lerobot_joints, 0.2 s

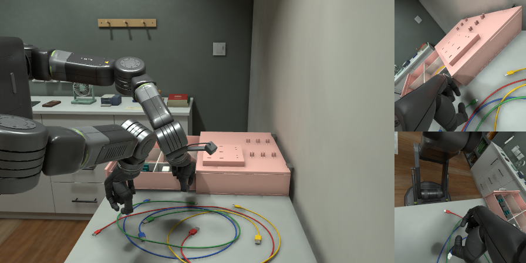R joints 80 31 -99 98 -77 68 108, 372 -71 865, 14 -15 -98, -67 71 -20, 11, tips 17 28 106, 17 66 108, 6 43 75, -10 40 66, -21 39 60. L joints 85 5 -112 67 -109 96 -36, 527 99 849, 0 0 -100, -20 -98 0, 7, tips 18 -31 106, 18 -63 108, 6 -43 74, -10 -40 66, -21 -39 59. Torso joints 327. Base. Camera 590 -814 1324, -4 95 -31, 100 4 0
{"right_j1.pos": 79.9, "right_j2.pos": 30.5, "right_j3.pos": -98.6, "right_j4.pos": 97.7, "right_j5.pos": -77.2, "right_j6.pos": 67.9, "right_j7.pos": 108.4, "right_grip.pos": 12, "right_thumb_x.pos": 17.4, "right_thumb_y.pos": 28.1, "right_thumb_z.pos": 106.2, "right_index_x.pos": 17.4, "right_index_y.pos": 65.5, "right_index_z.pos": 107.8, "right_middle_x.pos": 6.2, "right_middle_y.pos": 43.4, "right_middle_z.pos": 74.5, "right_ring_x.pos": -9.8, "right_ring_y.pos": 40.5, "right_ring_z.pos": 65.8, "right_little_x.pos": -21.4, "right_little_y.pos": 39.1, "right_little_z.pos": 60.0, "left_j1.pos": 84.8, "left_j2.pos": 5.4, "left_j3.pos": -112.1, "left_j4.pos": 66.5, "left_j5.pos": -109.5, "left_j6.pos": 96.2, "left_j7.pos": -36.2, "left_grip.pos": 8, "left_thumb_x.pos": 17.7, "left_thumb_y.pos": -31.1, "left_thumb_z.pos": 106.3, "left_index_x.pos": 18.2, "left_index_y.pos": -63.2, "left_index_z.pos": 107.5, "left_middle_x.pos": 6.3, "left_middle_y.pos": -43.3, "left_middle_z.pos": 74.3, "left_ring_x.pos": -9.6, "left_ring_y.pos": -40.2, "left_ring_z.pos": 65.8, "left_little_x.pos": -21.4, "left_little_y.pos": -39.2, "left_little_z.pos": 59.2, "t1.pos": 327.1, "forward.pos": 0.0, "left.pos": 0.0, "turn_left.pos": 0.0}

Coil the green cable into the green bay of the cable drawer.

{"right_j1.pos": 79.9, "right_j2.pos": 30.5, "right_j3.pos": -98.5, "right_j4.pos": 97.7, "right_j5.pos": -77.2, "right_j6.pos": 67.9, "right_j7.pos": 108.4, "right_grip.pos": 12, "right_thumb_x.pos": 17.4, "right_thumb_y.pos": 28.4, "right_thumb_z.pos": 105.7, "right_index_x.pos": 17.2, "right_index_y.pos": 64.9, "right_index_z.pos": 107.2, "right_middle_x.pos": 6.6, "right_middle_y.pos": 43.6, "right_middle_z.pos": 74.4, "right_ring_x.pos": -9.8, "right_ring_y.pos": 40.5, "right_ring_z.pos": 65.8, "right_little_x.pos": -20.9, "right_little_y.pos": 38.8, "right_little_z.pos": 59.6, "left_j1.pos": 84.5, "left_j2.pos": 4.9, "left_j3.pos": -112.4, "left_j4.pos": 65.7, "left_j5.pos": -109.7, "left_j6.pos": 96.0, "left_j7.pos": -36.7, "left_grip.pos": 8, "left_thumb_x.pos": 17.8, "left_thumb_y.pos": -30.7, "left_thumb_z.pos": 106.1, "left_index_x.pos": 18.1, "left_index_y.pos": -63.3, "left_index_z.pos": 107.5, "left_middle_x.pos": 6.2, "left_middle_y.pos": -43.3, "left_middle_z.pos": 74.4, "left_ring_x.pos": -9.6, "left_ring_y.pos": -40.2, "left_ring_z.pos": 65.9, "left_little_x.pos": -21.4, "left_little_y.pos": -39.2, "left_little_z.pos": 58.5, "t1.pos": 327.1, "forward.pos": 0.0, "left.pos": 0.0, "turn_left.pos": 0.0}
